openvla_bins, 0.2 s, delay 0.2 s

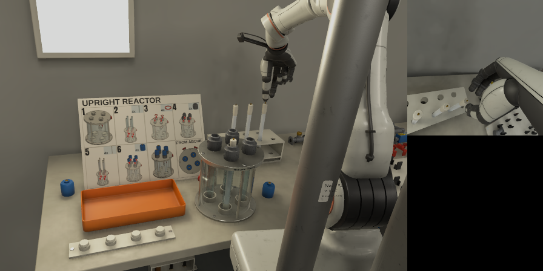R 233 -153 1222, -7 90 42, 37 -37 85, 32, tips 21 40 176, 34 93 177, 9 94 178, -14 57 94, -31 56 84. Base. Camera 642, 7 -90 -42

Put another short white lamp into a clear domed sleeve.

127 130 129 128 128 128 60 128 128 128 128 128 128 128 128 128 128 128 128 128 128 128 128 128 128
